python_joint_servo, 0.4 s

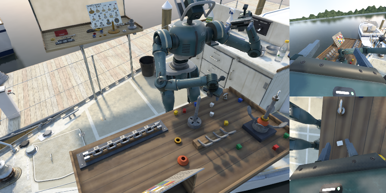R joints 58 19 -60 91 -99 92 -55, 431 4 84, -20 39 -90, 89 46 0, 46. L joints 57 47 3 142 -93 73 10, 339 134 486, 61 -79 -7, -77 -56 -31, 110. Torso joints 428. Base. Camera 1201 -714 913, -73 23 -64, 32 95 -3
right.servo_j([1.014, 0.339, -1.041, 1.590, -1.730, 1.613, -0.953])
right.gripper.move(0.046)
left.servo_j([0.999, 0.815, 0.047, 2.480, -1.629, 1.271, 0.173])
left.gripper.move(0.110)
torso.move(0.428)
base.move(0.000, 0.000, 0.000)

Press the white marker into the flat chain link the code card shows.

right.servo_j([1.032, 0.312, -1.092, 1.569, -1.786, 1.620, -0.961])
